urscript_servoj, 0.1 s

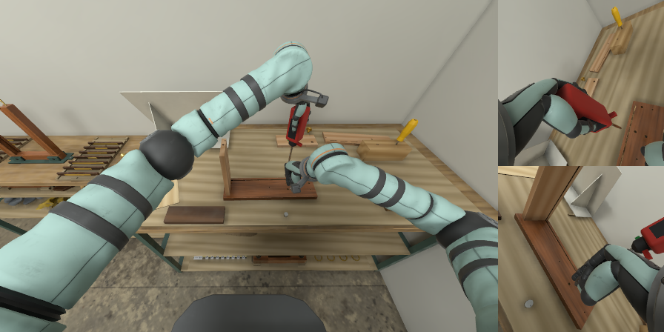R joints 48 50 -43 122 72 -97 77, 460 -133 143, -1 0 -100, 94 34 0, 0, tips 18 37 67, 15 41 105, 5 37 62. L joints 92 5 -41 58 77 -97 60, 563 -147 297, -2 -2 -100, -86 51 1, 35, tips 12 -16 104, 28 -61 105, 5 -66 105. Torso joints 296. Base. Head 0 42. Camera 116 -2 585, 69 0 -72, 0 -100 0
servoj([0.8302, 0.8723, -0.7425, 2.1347, 1.2601, -1.7008, 1.3515]) # right
rq_move(255) # right
set_thumb([0.018, 0.037, 0.067]) # right
set_index([0.015, 0.041, 0.105]) # right
set_middle([0.005, 0.037, 0.062]) # right
servoj([1.5983, 0.0845, -0.7233, 1.0112, 1.3513, -1.6914, 1.0555]) # left
rq_move(143) # left
set_thumb([0.012, -0.016, 0.104]) # left
set_index([0.028, -0.061, 0.105]) # left
set_middle([0.005, -0.066, 0.105]) # left
set_torso([0.296])
set_base([0.000, 0.000, 0.0000])
set_head([-0.0014, 0.7325])

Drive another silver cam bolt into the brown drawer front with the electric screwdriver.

servoj([0.8342, 0.8675, -0.7460, 2.1346, 1.2600, -1.7063, 1.3579]) # right
set_thumb([0.017, 0.038, 0.067]) # right
set_middle([0.006, 0.037, 0.062]) # right
servoj([1.5941, 0.0897, -0.7223, 1.0214, 1.3535, -1.6959, 1.0596]) # left
rq_move(191) # left
set_thumb([0.021, -0.061, 0.081]) # left
set_index([0.017, -0.032, 0.093]) # left
set_middle([0.003, -0.048, 0.099]) # left
set_base([0.000, 0.000, 0.0002])
